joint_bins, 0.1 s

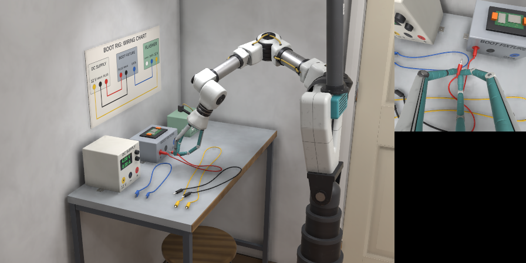R joints 111 35 -113 108 -109 59 7, 603 -49 67, 48 12 -87, -22 -94 -25, 5, tips 0 -15 199, 6 3 199, -5 4 196. Torso joints 297. Base. Camera -356 1669 914, 42 -83 -36, -89 -45 -1

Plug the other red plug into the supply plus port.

124 116 131 115 139 130 117 0 128 128 128 128 128 128 128 128 128 128 128 128 128
